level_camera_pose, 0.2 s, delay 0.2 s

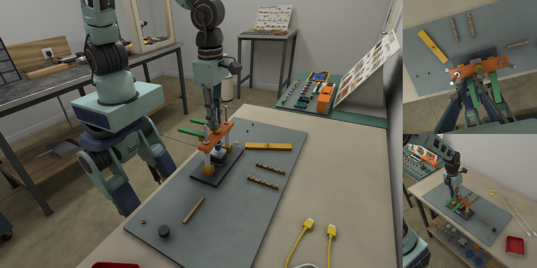R 15 324 588, 1 100 0, -53 0 -85, 18. Base. Camera 475, -4 53 84, 100 7 0
R504581397501600500447500415018 B500500500

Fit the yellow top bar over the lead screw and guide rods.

R504580397501600500447500415032
